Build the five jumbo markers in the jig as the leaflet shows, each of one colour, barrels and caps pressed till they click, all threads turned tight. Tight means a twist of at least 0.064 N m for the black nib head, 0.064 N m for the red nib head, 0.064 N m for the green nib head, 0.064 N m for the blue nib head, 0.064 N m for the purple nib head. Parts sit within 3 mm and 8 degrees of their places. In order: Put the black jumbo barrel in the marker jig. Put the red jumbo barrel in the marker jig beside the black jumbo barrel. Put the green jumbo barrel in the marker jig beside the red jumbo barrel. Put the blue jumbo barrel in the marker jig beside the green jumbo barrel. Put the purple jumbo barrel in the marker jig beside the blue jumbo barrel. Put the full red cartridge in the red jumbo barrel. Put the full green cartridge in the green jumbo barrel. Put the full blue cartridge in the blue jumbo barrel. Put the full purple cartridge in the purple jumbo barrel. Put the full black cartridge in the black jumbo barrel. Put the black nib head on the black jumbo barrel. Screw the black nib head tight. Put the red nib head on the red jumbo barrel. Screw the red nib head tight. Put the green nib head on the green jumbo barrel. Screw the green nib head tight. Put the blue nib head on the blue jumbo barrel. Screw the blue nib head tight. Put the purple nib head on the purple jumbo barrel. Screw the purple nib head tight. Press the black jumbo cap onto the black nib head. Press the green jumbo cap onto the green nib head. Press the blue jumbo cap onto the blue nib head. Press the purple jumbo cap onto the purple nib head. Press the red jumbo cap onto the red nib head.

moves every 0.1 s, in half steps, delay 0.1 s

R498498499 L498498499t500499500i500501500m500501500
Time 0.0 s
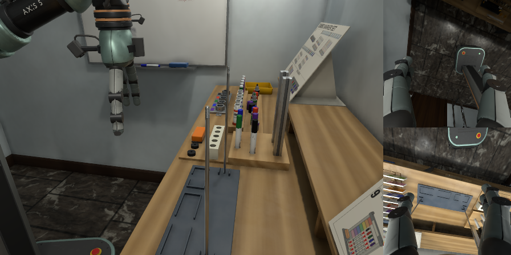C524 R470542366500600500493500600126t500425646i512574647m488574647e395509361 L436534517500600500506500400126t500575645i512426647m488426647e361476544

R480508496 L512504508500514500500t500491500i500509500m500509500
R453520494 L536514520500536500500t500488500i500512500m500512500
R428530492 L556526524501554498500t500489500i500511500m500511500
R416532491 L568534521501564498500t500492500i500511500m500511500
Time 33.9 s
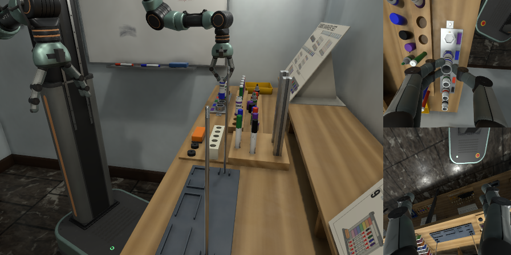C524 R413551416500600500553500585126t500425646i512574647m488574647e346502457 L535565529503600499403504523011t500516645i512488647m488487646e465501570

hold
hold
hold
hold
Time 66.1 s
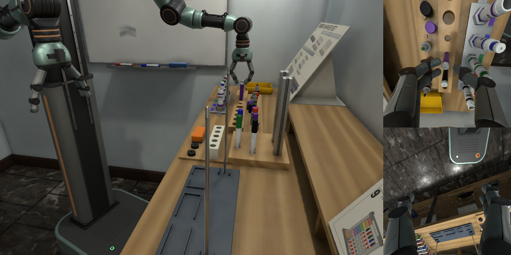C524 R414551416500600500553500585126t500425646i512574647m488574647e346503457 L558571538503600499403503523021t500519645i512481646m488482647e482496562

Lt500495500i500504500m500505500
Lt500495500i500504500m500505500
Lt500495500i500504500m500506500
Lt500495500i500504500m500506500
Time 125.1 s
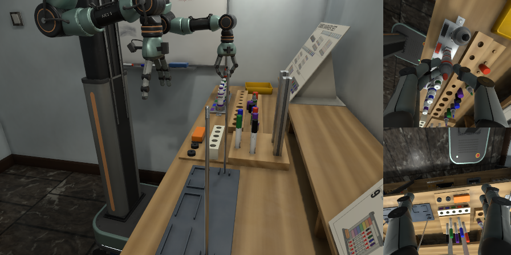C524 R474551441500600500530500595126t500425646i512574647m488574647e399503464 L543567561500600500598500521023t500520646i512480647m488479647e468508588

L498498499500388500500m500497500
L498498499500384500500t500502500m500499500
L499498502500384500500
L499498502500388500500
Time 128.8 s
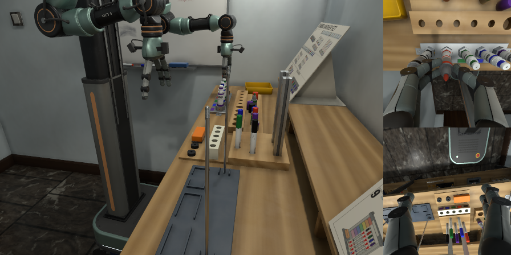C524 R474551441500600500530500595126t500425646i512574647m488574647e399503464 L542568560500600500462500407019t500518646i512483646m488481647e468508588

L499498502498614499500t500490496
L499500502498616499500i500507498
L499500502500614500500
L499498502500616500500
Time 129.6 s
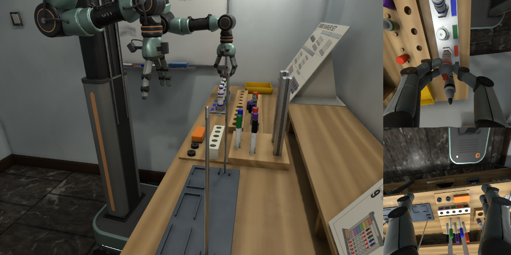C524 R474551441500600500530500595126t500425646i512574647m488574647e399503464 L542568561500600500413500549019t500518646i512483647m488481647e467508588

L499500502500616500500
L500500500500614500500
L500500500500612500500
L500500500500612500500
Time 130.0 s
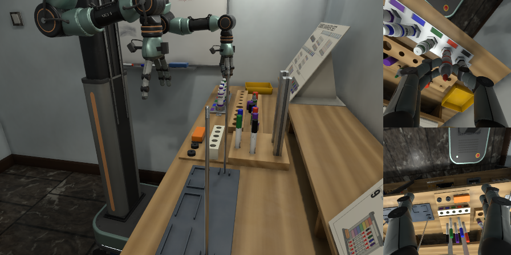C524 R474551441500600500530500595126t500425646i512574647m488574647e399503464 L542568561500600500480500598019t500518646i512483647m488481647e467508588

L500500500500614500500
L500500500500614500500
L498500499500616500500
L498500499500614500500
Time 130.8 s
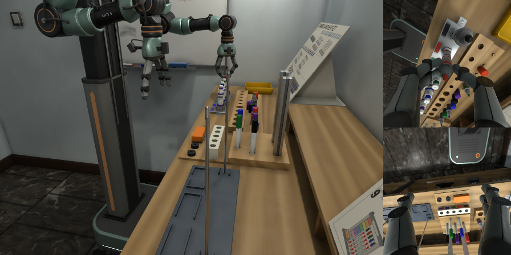C524 R474551441500600500530500595126t500425646i512574647m488574647e399503464 L543568561500600500600500508019t500518646i512483647m488481647e468508588

L497500500500532500500
hold
hold
L497498500501496498500t500492497i500506498m500507498
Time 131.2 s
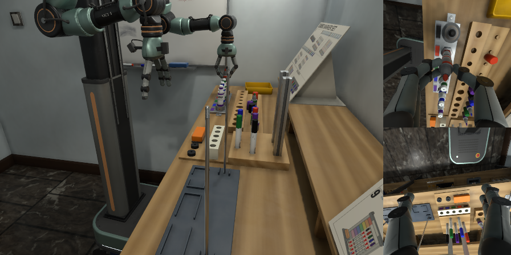C524 R474551441500600500530500595126t500425646i512574647m488574647e399503464 L543568561500600500599500484019t500518646i512483647m488481647e468508588

L498496499501490498500t500497499i500502499m500503499
L500496500500462500500t500501500i500499500m500499500
L500498500500432500500t500502500i500498500m500498500
L499498502500408500500t500503500i500497500m500497500
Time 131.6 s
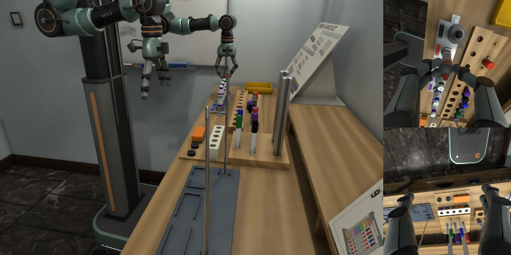C524 R474551441500600500530500595126t500425646i512574647m488574647e399503464 L543568561500600500600500503021t500519646i512482647m488480647e468509588

L497498500500392500500t500504500i500496500m500496500
L499498502500388500500i500496500
L499498502500386500500t500503500m500499500
L497498500500386500500
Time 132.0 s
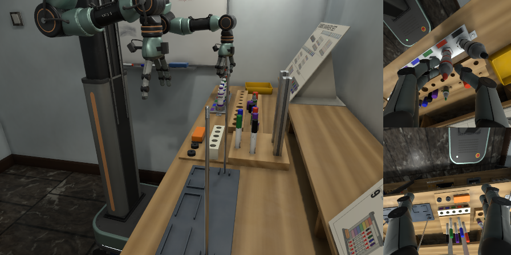C524 R474551441500600500530500595126t500425646i512574647m488574647e399503464 L543568561500600500567500574029t500523646i512478647m488476647e468508588

L497498500500388500500
L497498500500386500500
L497498500500388500500
L497500500500388500500
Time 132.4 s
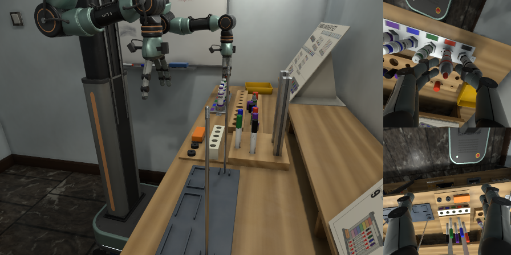C524 R474551441500600500530500595126t500425646i512574647m488574647e399503464 L542568561500600500490500599031t500525646i512477647m488477647e468508588

L497500500502386501500
L498498499502384501500
L498498499500386500500
L498498499500386500500
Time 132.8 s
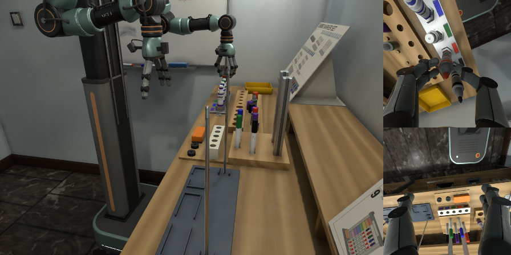C524 R474551441500600500530500595126t500425646i512574647m488574647e399503464 L542568561500600500419500558031t500525646i512477647m488477647e468508588

L498498499500388500500
L498498499500386500500
L498498499500386500500
L498498499500400500500
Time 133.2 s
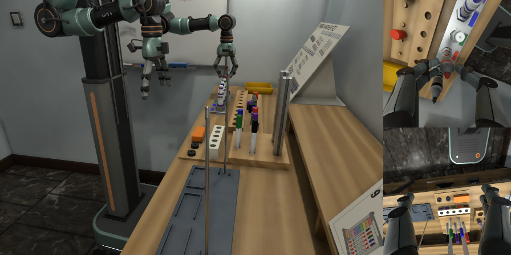C524 R474551441500600500530500595126t500425646i512574647m488574647e399503464 L542568561500600500402500479031t500525646i512477647m488477647e468508588

L498498499501440498500
hold
hold
L500500500500504500500t500497500i500502500m500502500
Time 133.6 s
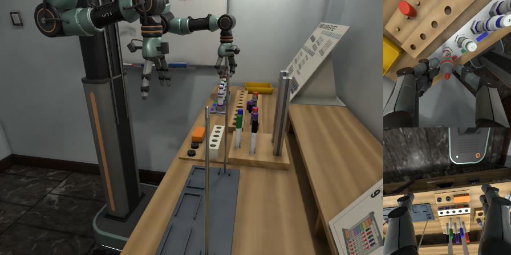C524 R474551441500600500530500595126t500425646i512574647m488574647e399503464 L542568560500600500417500445031t500525646i512477647m488477647e467508588

L500500500500510500500t500494500i500505500m500506500
L499498502500538500500i500505500
L497498500500568500500t500499500i500505500m500506500
L499500502500594500500i500505500m500506500
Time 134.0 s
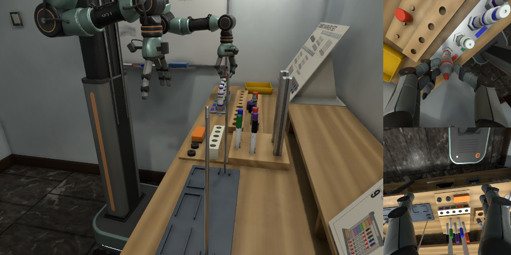C524 R474551441500600500530500595126t500425646i512574647m488574647e399503464 L542568561500600500407500462022t500520646i512481647m488481647e467508588

L499500502500606500500i500505500m500501500
L499500502500612500500t500497499i500501500m500502499
L496500502500616500500t500492498i500502499m500503499
L497500503500612500500t500489497i500504498m500506498
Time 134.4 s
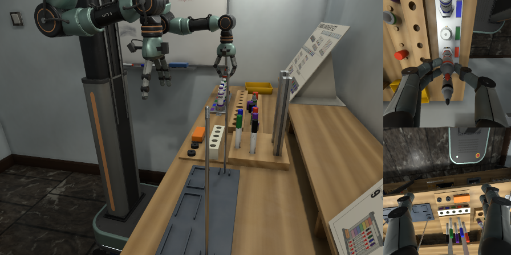C524 R474551441500600500530500595126t500425646i512574647m488574647e399503464 L542568561500600500408500539022t500522646i512483647m488483647e467508588

L499500502500614500500t500489496i500506497m500507497
L502500501500612500500i500507497m500508497
L502500501500614500500
L500498500500614500500i500507498m500508498
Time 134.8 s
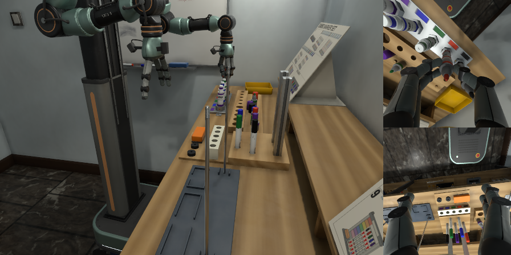C524 R474551441500600500530500595126t500425646i512574647m488574647e399503464 L542568561500600500468500595019t500519645i512483646m488483647e467508588

L500498500500612500500t500491497
L501500498500616500500
L501500498500616500500
L498500499500616500500
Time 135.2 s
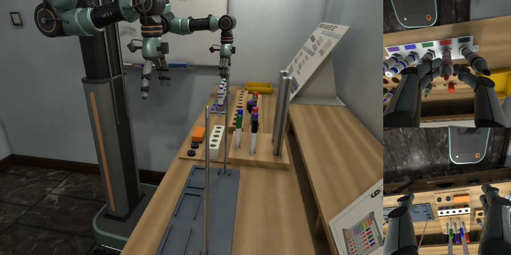C524 R474551441500600500530500595126t500425646i512574647m488574647e399503464 L543568561500600500549500587019t500519645i512483646m488483647e468508588

L498500499500614500500
L498500499500612500500
L498500499500612500500
L498500499498598499500i500506498
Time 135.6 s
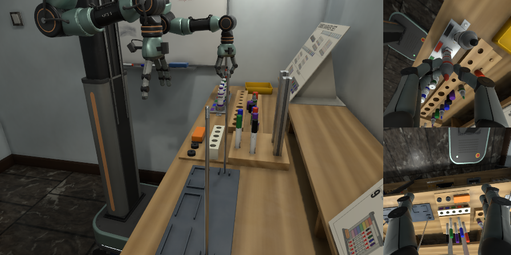C524 R474551441500600500530500595126t500425646i512574647m488574647e399503464 L543568561500600500598500520019t500519645i512483646m488483647e468508588

L498500499498558499500t500493498i500505499m500506498
Lm500507498
Lt500491497i500506498
Li500507498m500508498
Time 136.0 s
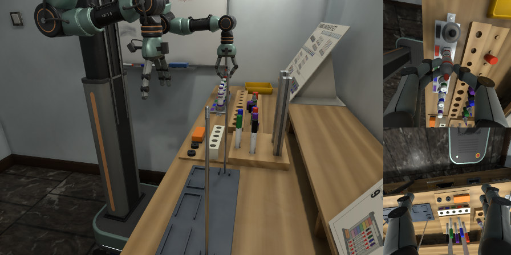C524 R474551441500600500530500595126t500425646i512574647m488574647e399503464 L543568561500600500599500485019t500520646i512483647m488483647e468508588

Lt500494498i500505498m500505498
L498498499500498500500t500499500i500501500m500501500
L498494499500496500500t500501500i500499500m500499500
L500490500t500502500i500497500m500497500
L500478500t500503500i500496500m500496500
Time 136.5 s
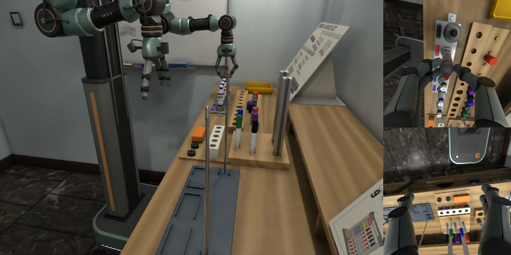C524 R474551441500600500530500595126t500425646i512574647m488574647e399503464 L543568561500600500599500487022t500521646i512482647m488482647e468508588

L499460502t500505500i500494500m500494500
L501450496500488500500t500509500i500489500m500489500
L510452485502450501500i500491500
L520466473502416501500m500494500
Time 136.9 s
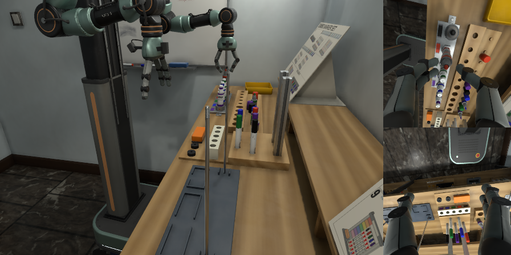C524 R474551441500600500530500595126t500425646i512574647m488574647e399503464 L543560560500600500600500494037t500528646i512474647m488474647e469508589

L528490461500400500500
L532510453500396500500
L533520452500396500500
L532522453500400500500
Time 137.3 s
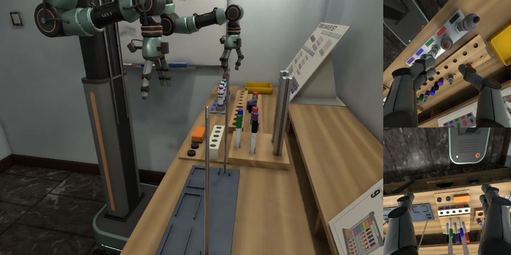C524 R474551441500600500530500595126t500425646i512574647m488574647e399503464 L550559551500600500578500563044t500531646i512470647m488470647e474510579

L532522453500398500500
L532520456500398500500
L533522455501396498500
L533524455501396498500
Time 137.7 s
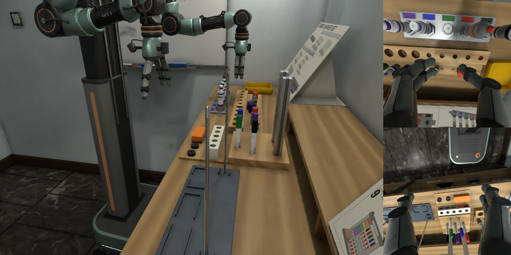C524 R474551441500600500530500595126t500425646i512574647m488574647e399503464 L557564542500600500513500599044t500531646i512470647m488470647e481510567

L533524457500398500500
L535526462500400500500
L537530466498398499500
L535530474500400497500
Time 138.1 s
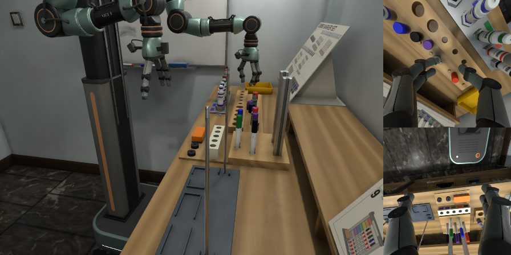C524 R474551441500600500530500595126t500425646i512574647m488574647e399502464 L565570532499600500441499581044t500531646i512470647m488470647e489508558

L531528482501396498500
L523522488500410500500
L512512495498448499500
hold
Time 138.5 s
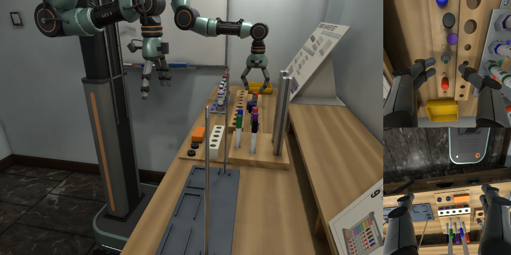C524 R474551441500600500530500595126t500425646i512574647m488574647e399502464 L572576529499600500403499525044t500531646i512470647m488470647e497505554

hold
hold
L497498500500500500500
L497508500t500494500i500506500m500506500
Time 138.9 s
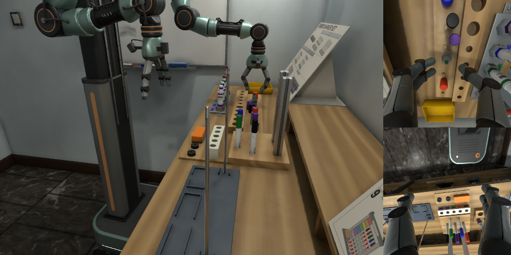C524 R474551441500600500530500595126t500425646i512574647m488574647e399502464 L572576529500600500403500523044t500531646i512470647m488470647e497504555

L500534500
L499554502t500494500m500506500
L499554502t500494500i500506500m500506500
L499540502t500494500i500506500m500506500
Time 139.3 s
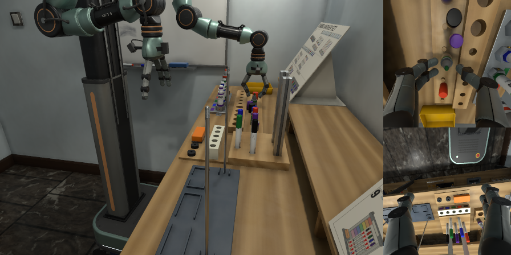C524 R474551441500600500530500595126t500425646i512574647m488574647e399502464 L572585529500600500403499523032t500525646i512475647m488476647e499504554

L499522502t500494500i500506500m500506500
L497508500t500494500i500506500m500506500
Lt500499500i500506500m500507500
Lt500497499i500501499m500502499
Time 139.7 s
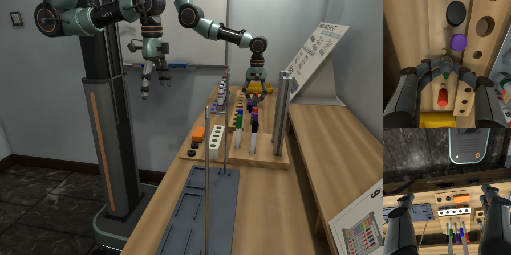C524 R474551441500600500530500595126t500425646i512574647m488574647e399502464 L572589529500600500403500523021t500520646i512481647m488482647e502503554

Lt500494497i500503498m500504498
Lt500489496i500505498m500505497
Lt500489496i500507498m500507497
hold
